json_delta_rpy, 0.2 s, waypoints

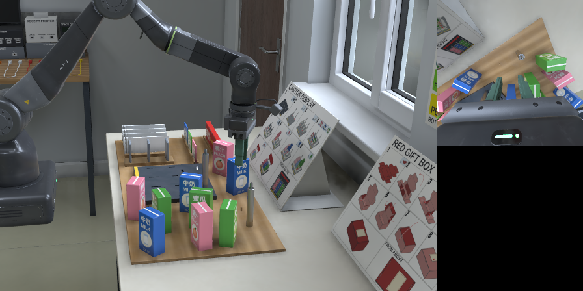R 659 -178 985, 0 0 -100, -46 -89 0, 34. Base. Camera 285 -1617 1575, 20 92 -35, 98 -20 2

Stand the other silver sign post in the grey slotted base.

{"arm": {"position": {"x": 17.6, "y": -50.0, "z": -22.9}, "rotation": {"roll": 0.0, "pitch": -0.1, "yaw": 26.6}}, "base": {"forward": 0.0, "left": -0.1, "turn_left": 0.0}}
